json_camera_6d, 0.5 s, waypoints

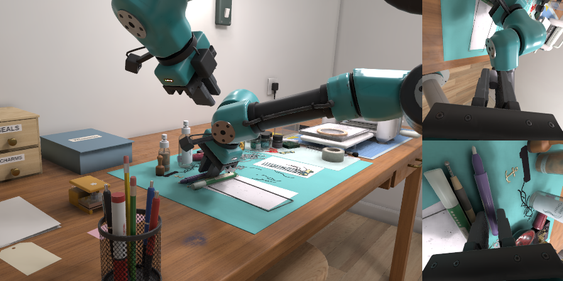R -5 76 938, -35 75 56, -57 -65 51, 17. L -9 -83 667, 43 58 70, 42 -81 41, 14. Camera 322, 3 -97 -24
{"right": {"position": [-0.005, 0.076, 0.938], "rotation": [-0.744, 0.139, -0.653, -0.567, -0.647, 0.509], "gripper": 0.017}, "left": {"position": [-0.009, -0.083, 0.667], "rotation": [-0.801, -0.117, 0.587, 0.422, -0.807, 0.414], "gripper": 0.014}}

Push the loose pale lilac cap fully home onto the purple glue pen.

{"right": {"position": [-0.005, 0.077, 0.939], "rotation": [-0.744, 0.137, -0.654, -0.567, -0.647, 0.510], "gripper": 0.010}, "left": {"position": [-0.009, -0.083, 0.667], "rotation": [-0.801, -0.117, 0.587, 0.422, -0.807, 0.414], "gripper": 0.009}}
